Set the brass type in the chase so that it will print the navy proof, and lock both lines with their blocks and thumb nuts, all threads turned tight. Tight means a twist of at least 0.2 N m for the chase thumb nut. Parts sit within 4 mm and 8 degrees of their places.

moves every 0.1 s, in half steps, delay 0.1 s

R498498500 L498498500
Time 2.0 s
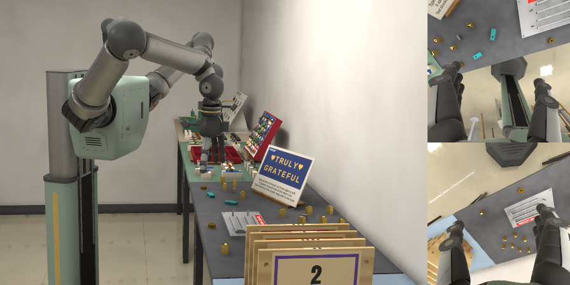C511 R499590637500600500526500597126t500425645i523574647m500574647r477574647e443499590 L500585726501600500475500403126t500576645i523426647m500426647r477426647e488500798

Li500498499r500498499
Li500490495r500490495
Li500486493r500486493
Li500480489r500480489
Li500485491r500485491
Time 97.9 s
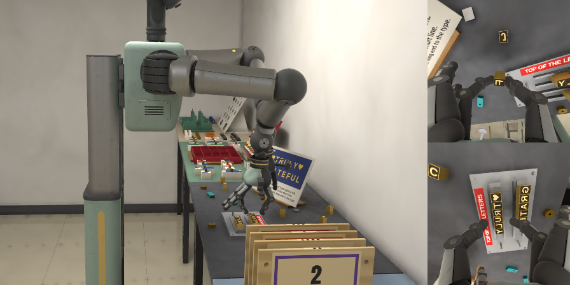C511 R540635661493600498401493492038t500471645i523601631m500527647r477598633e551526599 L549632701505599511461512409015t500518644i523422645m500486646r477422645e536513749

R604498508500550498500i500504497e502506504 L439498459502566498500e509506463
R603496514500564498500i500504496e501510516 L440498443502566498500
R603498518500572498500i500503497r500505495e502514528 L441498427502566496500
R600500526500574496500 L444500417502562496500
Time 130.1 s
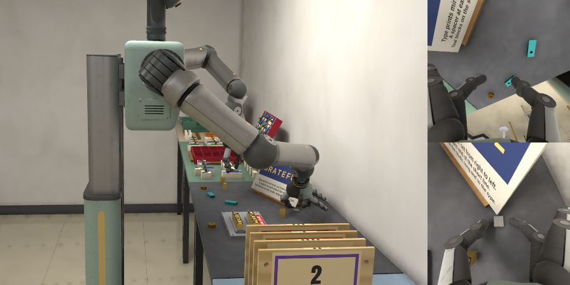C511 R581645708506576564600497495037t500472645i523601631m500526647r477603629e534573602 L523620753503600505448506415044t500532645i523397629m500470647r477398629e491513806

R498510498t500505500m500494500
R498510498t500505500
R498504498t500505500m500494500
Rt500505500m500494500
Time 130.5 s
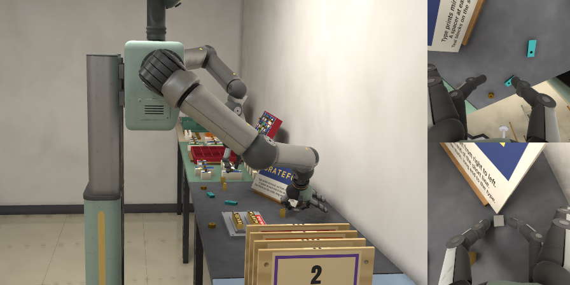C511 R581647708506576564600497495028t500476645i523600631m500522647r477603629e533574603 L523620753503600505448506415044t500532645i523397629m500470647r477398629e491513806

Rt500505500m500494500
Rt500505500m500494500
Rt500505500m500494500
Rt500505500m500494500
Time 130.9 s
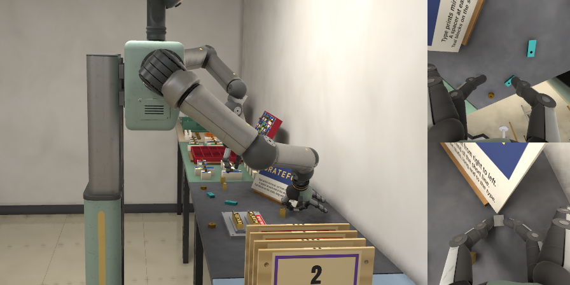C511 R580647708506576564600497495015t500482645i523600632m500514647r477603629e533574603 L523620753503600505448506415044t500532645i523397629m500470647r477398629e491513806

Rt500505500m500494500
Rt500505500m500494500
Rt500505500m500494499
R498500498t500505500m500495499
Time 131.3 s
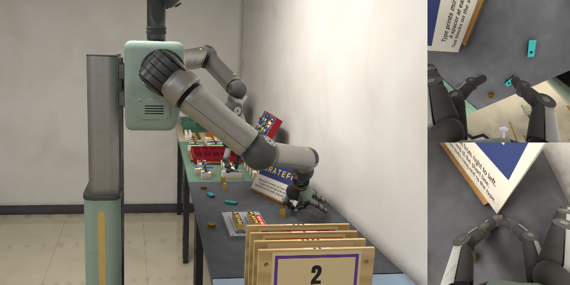C511 R581647708506576565600497495004t500487645i523600632m500508647r477603629e533574603 L523620753503600505448506415044t500532645i523397629m500470647r477398629e491513806

Rt500502500m500499499
Rt500504498i500502498m500491496r500499501
Rt500508496i500499501m500485493r500496504
Rt500511494i500495504m500480489r500494505
R498500498i500493505m500480490r500494505
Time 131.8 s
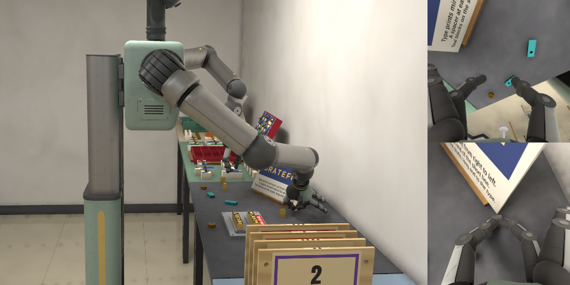C511 R581647708506576565600497495002t500488645i523599632m500508647r477602630e533574603 L523620753503600505448506415044t500532645i523397629m500470647r477398629e491513806

R498498496i500493505r500494505
R497496492i500493505r500494505
R497488488t500508497i500493504m500485493r500493505
R497480484t500505498i500493504m500490496
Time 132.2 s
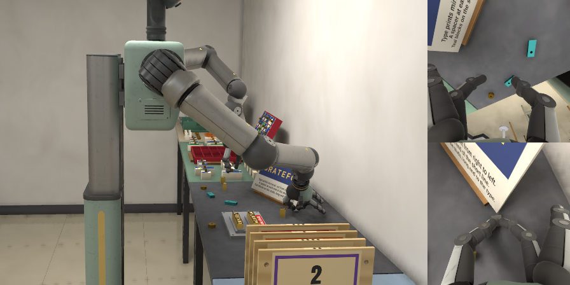C511 R580647707506576564600497495002t500488645i523590639m500507647r477594637e533574601 L523620753503600505448506415044t500532645i523397629m500470647r477398629e491513806

R498468480i500496502
R496460476i500496502r500497502
R498452470r500497502
R496450468
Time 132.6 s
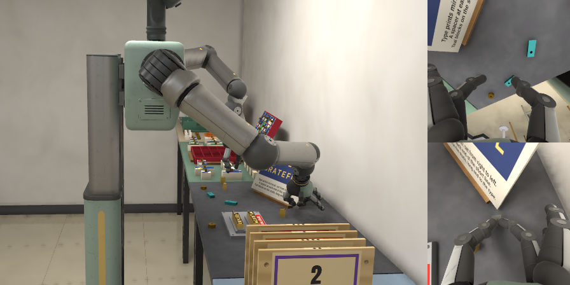C511 R580641704506576564600497495002t500487645i523585642m500507647r477589640e533572597 L523620753503600505448506415044t500532645i523397629m500470647r477398629e491513806

R496456472
R498466478
R497482488
hold
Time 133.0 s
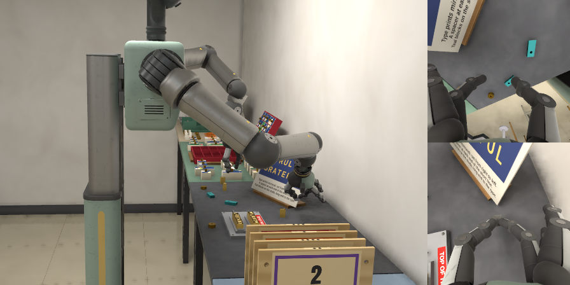C511 R580632698506576564600497495002t500487645i523583643m500507647r477587641e534570590 L523620753503600505448506415044t500532645i523397629m500470647r477398629e491513806

hold
hold
Ri500507496r500504498
Rr500505496
Ri500507496
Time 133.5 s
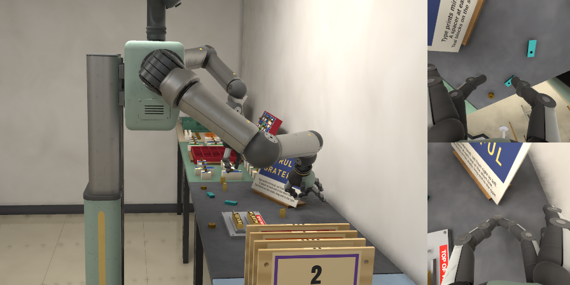C511 R580632698506576564600497495002t500487645i523586641m500507647r477588640e534569590 L523620753503600505448506415044t500532645i523397629m500470647r477398629e491513806

Ri500507495r500505497
Ri500507495r500507495
Ri500507495r500507495
Ri500507495
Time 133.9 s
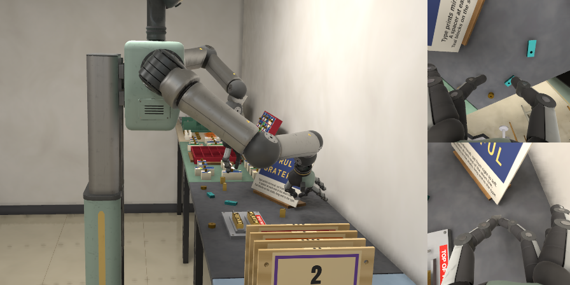C511 R580632698506576564600497495002t500487645i523594636m500507647r477595635e534569590 L523620753503600505448506415044t500532645i523397629m500470647r477398629e491513806

hold
hold
R500498496492486499500e523474520
R501498492484466499500
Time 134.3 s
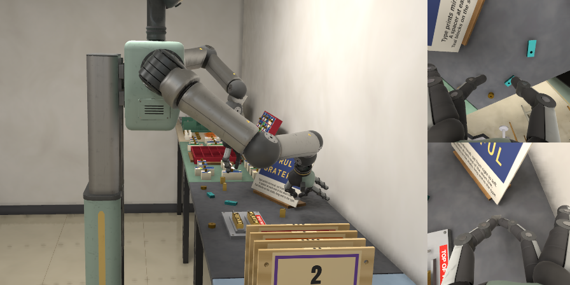C511 R580632698505577564600497496002t500487645i523600632m500507647r477598633e535567591 L523620753503600505448506415044t500532645i523397629m500470647r477398629e491513806

R503498488474446496500
R499500486466428493500
R499498484465416485500
R497500482464410479500
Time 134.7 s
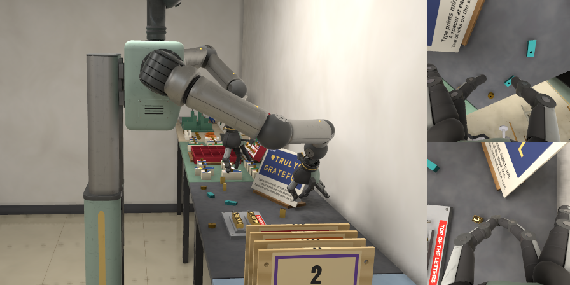C511 R580632695486587548594496533002t500487645i523600632m500507647r477598633e544556604 L523620753503600505448506415044t500532645i523397629m500470647r477398629e491513806

R498500478466408471500e520412608
R498500478471408466500e510424575
R498504474477408460500e505448533
R494506473485410461500
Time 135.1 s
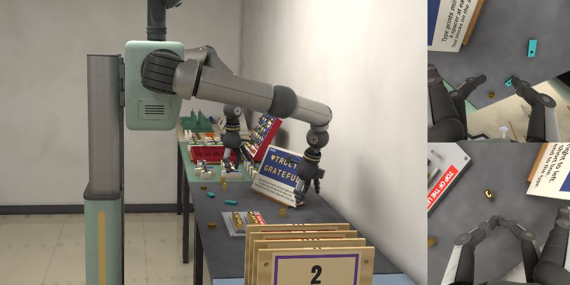C511 R580633691485598513550496587002t500487645i523600632m500507647r477598633e549539625 L523620753503600505448506415044t500532645i523397629m500470647r477398629e491513806

R494508471493408459500
R496510474501408458500
R494510473509408457500e507478414
R494508471515410461500e502478402
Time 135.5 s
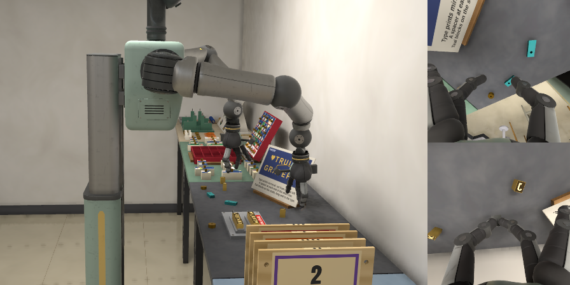C511 R580635685511599506480497598002t500487645i523600632m500507647r477598633e551533617 L523620753503600505448506415044t500532645i523397629m500470647r477398629e491513806

R496510470523408466500
R498512470528408470500
R500514468536406475500
R502514470540408481500e471518411
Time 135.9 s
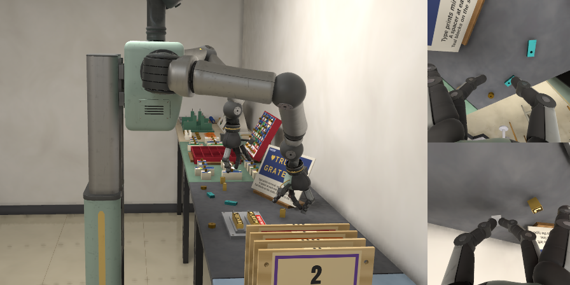C511 R580638679522589539416497555002t500487645i523600632m500507647r477599633e548531587 L523620753503600505448506415044t500532645i523397629m500470647r477398629e491514806

R506512472539412487500e478530450
R506510476537420493500e487542483
R504510480530438498500e497538510
R503504486520458502500e508526529
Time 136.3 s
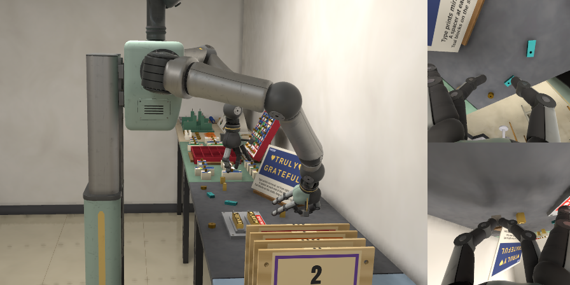C511 R580641674498575566400497500002t500487645i523600632m500507647r477599633e544536580 L523620753503600505448506415044t500532645i523397629m500470647r477398629e491513806

R501500492510478501500e506514523
R498498498504492500500e503506512
hold
R498498500
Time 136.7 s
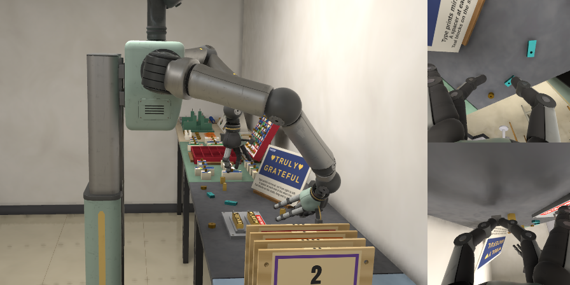C511 R580641673483568571402498479002t500487645i523600632m500507647r477599633e545539584 L523620753503600505448506415044t500532645i523397629m500470647r477398629e491513806

R498500500
R498508500
R498516498
R498518498
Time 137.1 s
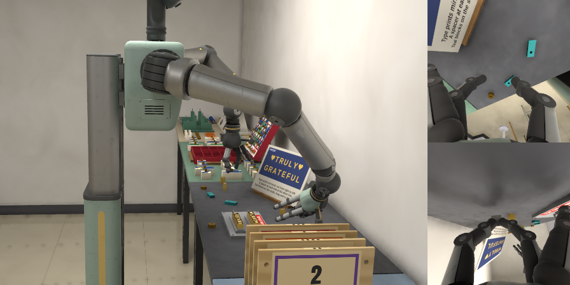C511 R580642673483568571402497480002t500487645i523600632m500507647r477599633e545539584 L523620753503600505448506415044t500532645i523397629m500470647r477398629e491514806

R498516500
R498508500
hold
hold
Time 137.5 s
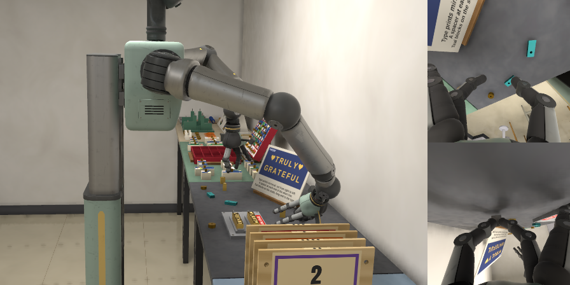C511 R580646673483568571402497480002t500487645i523600632m500507647r477599633e545542585 L523620753503600505448506415044t500532645i523397629m500470647r477398629e491514806

R498500498
R498504498
R498504500
R498504500
R498504498
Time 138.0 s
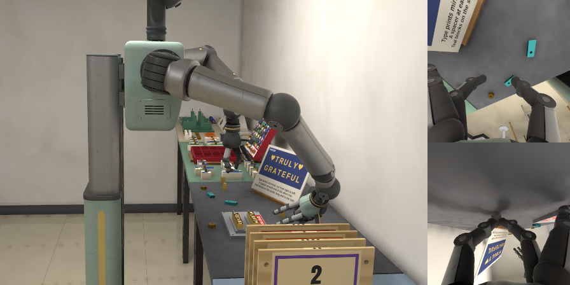C511 R580646673483568571402497480002t500487645i523600632m500507647r477599633e545543586 L523620753503600505448506415044t500532645i523397629m500470647r477398629e491514806

R498504498
R498504498
R498504500
R498504500
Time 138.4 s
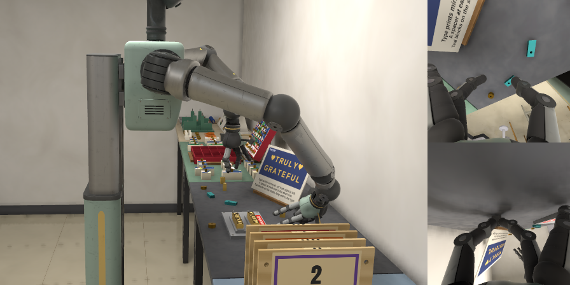C511 R580648673483568571402497480002t500487645i523600632m500507647r477599633e545544586 L523620753503600505448506415044t500532645i523397629m500470647r477398629e491514806

R498504500
hold
R498502498
R498502498
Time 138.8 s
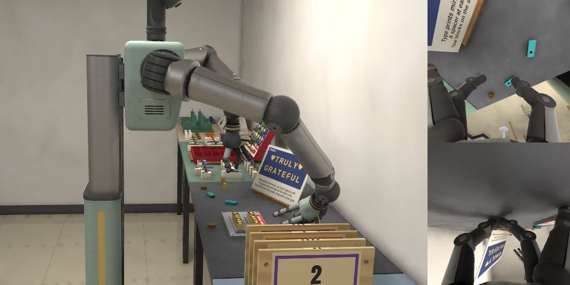C511 R580649673483568571402497480002t500487645i523600632m500507647r477599633e545544587 L523620753503600505448506415044t500532645i523397629m500470647r477398629e491514806

R498498498i500503497r500502498
Ri500502498
Ri500502498r500503497
Ri500503497r500504496
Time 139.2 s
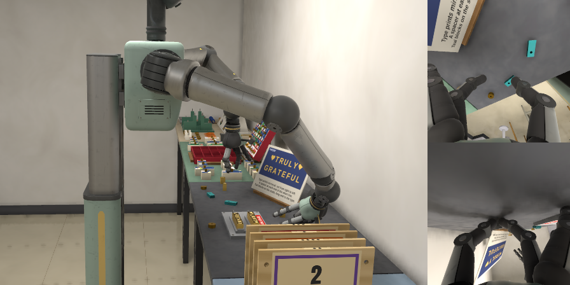C511 R580649673483568571402497480002t500487645i523602630m500507647r477600631e545544587 L523620753503600505448506415044t500532645i523397629m500470647r477398629e491514806

Ri500502498
hold
R498498500t500505498m500491496 Lm500501500
Rt500502499m500496498r500500501 L498498502500488500500
R498498500500498500500t500499500m500501500r500499501 L497498508500470500500t500496499i500501501m500507498r500501501
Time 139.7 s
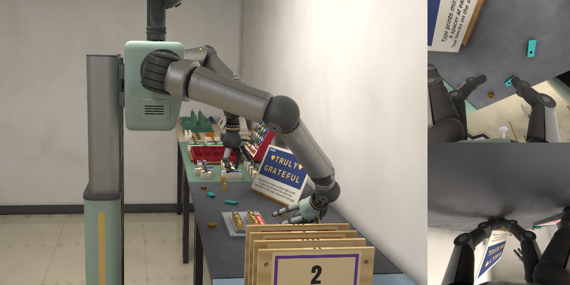C511 R580649673483568571402497480002t500487645i523604628m500507647r477603628e545544587 L523620753503600505448506415044t500532645i523397629m500470647r477398629e491514806

L495500518500444500500t500498500i500501500m500502500r500499500
R498498500500500500500t500499500 L494502524500424500500t500498500m500504499
R498498500500502500500t500497500i500499501m500503500 L494504530500410500500t500501501i500499499m500499501e483506507
Rt500496500m500505500 L494504532502398500500t500500501i500496496m500499500e483502509
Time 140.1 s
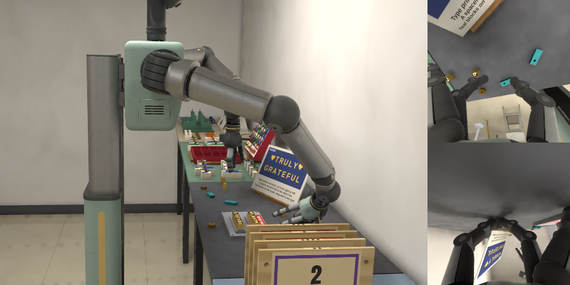C511 R580649673483568571402497479004t500486645i523604628m500508647r477602629e545544587 L522620757501600505493505400038t500530645i523401632m500474646r477398630e487515809

R498498498t500493500m500508500 L494504532502394498500t500499500i500496496e477508510
Rt500491500m500510500 L493506534500394498500i500496496m500499500r500498498e473508510
R498494498t500489500m500511499 L493506534500396500500i500498498
R498486498t500486500m500512499 L494506532500394500500
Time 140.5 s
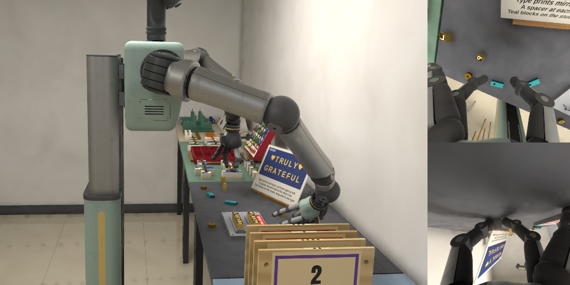C511 R580649673483568571402497480019t500480645i523603629m500516647r477602629e545544587 L521622765497600504566505425039t500530645i523400632m500473646r477399631e480517811

R498470500t500490500m500510500 L494510532502394500500
R498450500t500495500m500506500 L493508534502394500500
R498444500496500500500t500499500 L491508533500394500500
R498450502488498497500t500502500 L492510531500396498500i500497498
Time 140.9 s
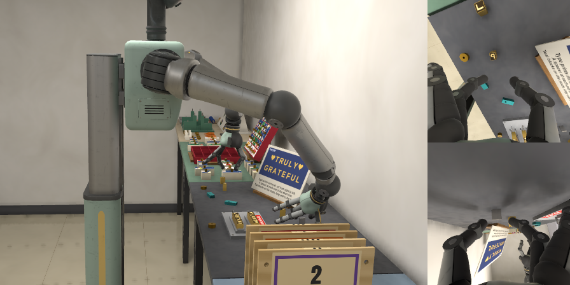C511 R581641673484569571402497480040t500469645i523603629m500527647r477602629e545537583 L520624772495600500600505496039t500529645i523401633m500473646r477399631e472520814

R500464504476498496500 L493510534502394498500e469506508
R497484508464498495500e517460539 L493510534502394500500i500496496e473502508
R497494512458498493500 L493512534500394500500e468508504
R497498512454498492500 L493512534500396498500e466516503
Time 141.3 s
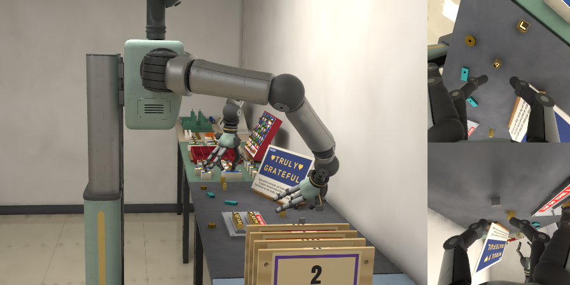C511 R580636674485582555402497479039t500471645i523603629m500527647r477602629e549528590 L519627780497600497571505570039t500529645i523399630m500473646r477399631e464522815

R499494512453498490500 L492510531500396500500
R497498512453498490500e514476599 L491512533500394500500
R497504512454498492500e508496605 L492512531502392498500
R499514510456498493500e503502617 L492512531502392498500
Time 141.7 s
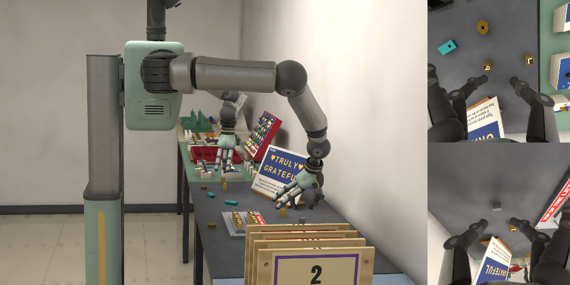C511 R581636676491597524402496479038t500471645i523603629m500527647r477602629e552522610 L518630787500600495500505600039t500529645i523397629m500473646r477399631e456524816

R499520508464498493500e494514602 L492512531500394500500
R498520506474500494500e494528574 L492514531500394500500
R498514502486500497500e495524544 L494512530500394500500
L492512529500394498500
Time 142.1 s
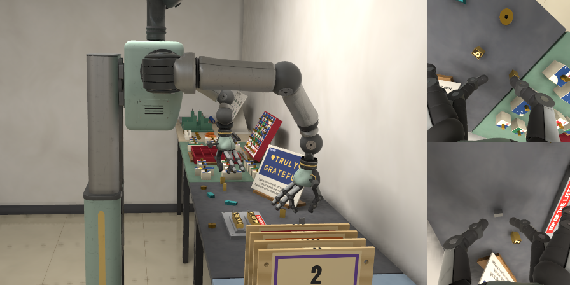C511 R581640678495600500402495479038t500471645i523603629m500527647r477602629e551525626 L516633795504600496428505569039t500529645i523397629m500473646r477399631e452525816

R498500498 L492512527502398498500
R496500498500500500500 L494512528502406500500
L496510522500424500500
L497508516500446500500
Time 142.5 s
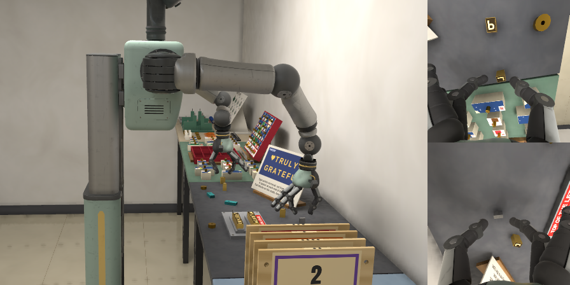C511 R581640678495600499402495479038t500471645i523603629m500527647r477602629e551525626 L515636801506600500401506509039t500529645i523397629m500473646r477399631e450525816

L495504508500468500500
hold
hold
hold
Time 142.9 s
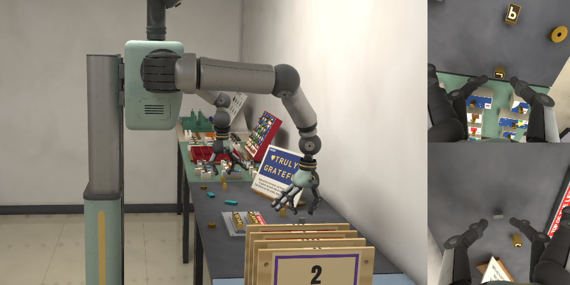C511 R581640678495600499402495479038t500471645i523603629m500527647r477602629e551525626 L515638803505600501402505483039t500529645i523397629m500473646r477399631e450525816

hold
R496508498500498500500t500503500m500498500
R496520498500496500500t500505500m500495500
R496524498t500505500
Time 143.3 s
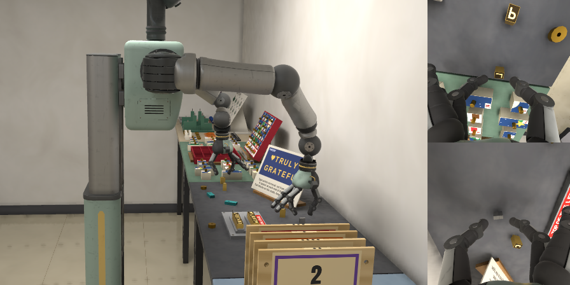C511 R581643678495600499403495478035t500473645i523603629m500525647r477602629e550527627 L515638803505600501402505483039t500529645i523397629m500473646r477399631e450525816

R498522498t500505500m500495500
R498516498t500505500m500495500
R498510498t500505500m500495500e498516506
Rt500505500m500495500e500514504
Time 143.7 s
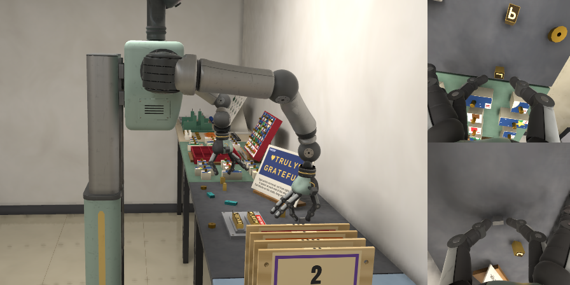C511 R581647678495600499403495477023t500479645i523603629m500519647r477602629e550530628 L515638803505600501402505483039t500529645i523397629m500473646r477399631e450525816

Rt500505500m500495500
R498498498500500500500t500505500m500495500
Rt500501500m500499500
Rt500505498i500498502m500492497r500498502
R494496498t500509496i500495504m500486494r500496504
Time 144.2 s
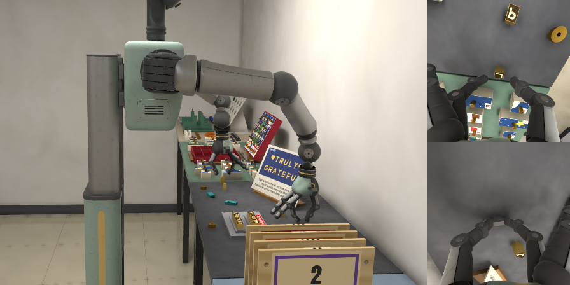C511 R581647678495600499403495477017t500482645i523603629m500516647r477602629e550531628 L515638803505600501402505483039t500529645i523397629m500473646r477399631e450525816

R478482498500500502500t500512495i500494505m500482492r500494505e503496492
R458464499500502504500i500494505r500494505e506486478
R430442499500506504500i500494505m500482493r500494505e509466465
R408430499498508506500i500494505r500493505
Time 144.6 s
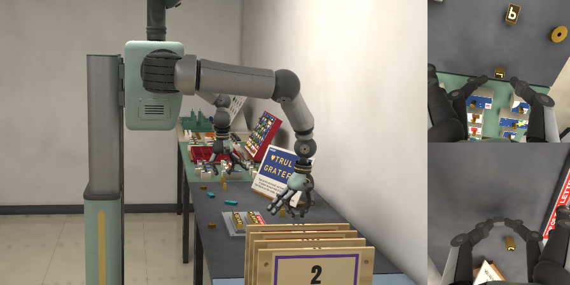C511 R572640678493600499402493479015t500483645i523596635m500515646r477596635e551526622 L515638803505600501402505483039t500529645i523397629m500473646r477399631e450525816

R392436500497508510500i500493505r500493505
R386458501499510512500i500493504r500494504
R388486501499510510500i500493504r500494504
R400512500499508510500i500493504r500495503
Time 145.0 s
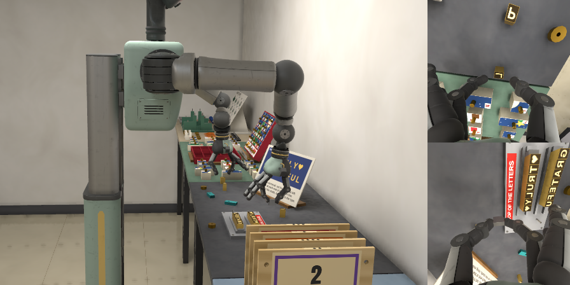C511 R548631678486599498402486486015t500483645i523587640m500515646r477588640e552523615 L515638803505600501402505483039t500529645i523397629m500473646r477399631e450525816

R422522500499506508500i500493504
R444522500500504506500
R470514498i500496502r500498501
R490504497
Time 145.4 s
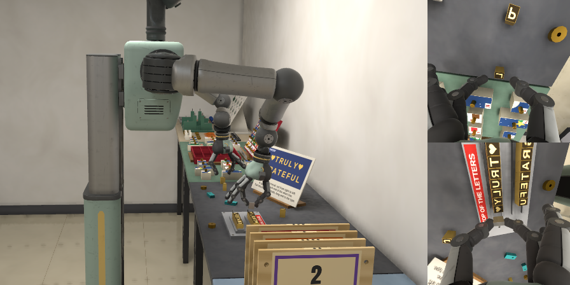C511 R535635679482598498402482490015t500483645i523581644m500515646r477584642e551528615 L515638803505600501402505483039t500529645i523397629m500473646r477399631e450525816

hold
R498498498i500498501r500498501
R498500498 L498500498t500499500m500501500r500498498
R498512498498500500500 L498508500t500495500m500504500
R498524498496500498500 L498518500500502500500
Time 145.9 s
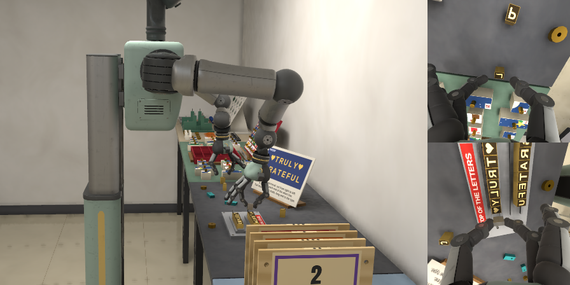C511 R535635679482598498402482490015t500483645i523579645m500515646r477582643e551528615 L515638803505600501402505483038t500529645i523397629m500473646r477399631e450525816

R500526500 L498524500t500495500m500504500r500498498
R500520498i500499500r500498501 L498524500t500495500m500504500
R498514496e499502508 L498518498t500496500m500504500
R498506498e500498506 L498508496t500496500m500504500
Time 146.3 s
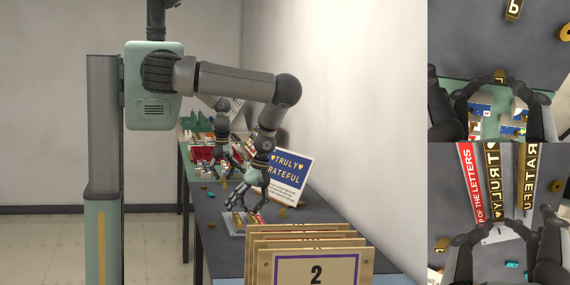C511 R535641678483598496402482490015t500483645i523577645m500515646r477581644e551531618 L515644804505600501401505484026t500523645i523397629m500479646r477400631e453526816

R500502500 Lt500496500m500504500
R502504496500500498500 L498498498t500496500m500504500
R498506496501500490500 Lt500496500m500504500
R492508493503500482500 Lt500496500m500504500
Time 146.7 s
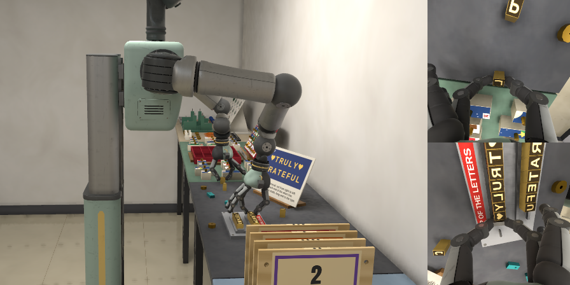C511 R536642678484599497402484490015t500483645i523577645m500515646r477581644e551532618 L515644803505600501401505484019t500519645i523397629m500482646r477400631e454526816

R495506492503500482500 Lt500499500m500501500
R497504492501500488500 Lt500496498i500502502m500507497r500499499
R496502494 Lt500492497i500505504m500514495r500502501
Lt500489496i500506505m500517493r500505504
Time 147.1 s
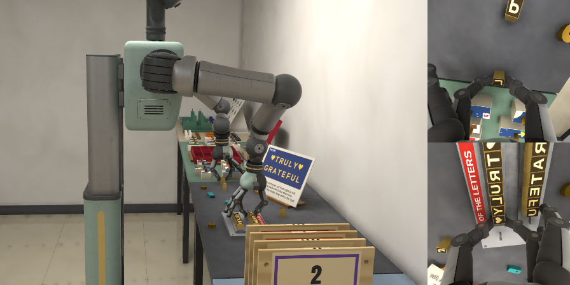C511 R535644678495600498401495490015t500483645i523577645m500515646r477581644e551532618 L515644803505600501401505484016t500518645i523398629m500484646r477401632e454526816

R498500496 Li500506505r500506505
Lt500488496i500506505m500516494r500505503
Li500506505r500503502
Lt500489496i500507505m500517493r500502502
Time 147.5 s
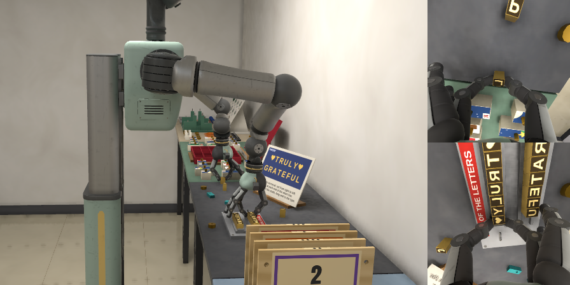C511 R535644677495600498401495490015t500483645i523577645m500515646r477581644e551532618 L515644803505600501401505484015t500517645i523405635m500485646r477409639e454526816

R498500496500498500500t500506498m500491497 L499490492502510498500i500507504r500505503
Rt500501500m500499500 L500474480502528498500i500507504r500503502
Rt500499500m500501500 L501454464500550498500i500507504r500501500
L502436446498572500500i500507504
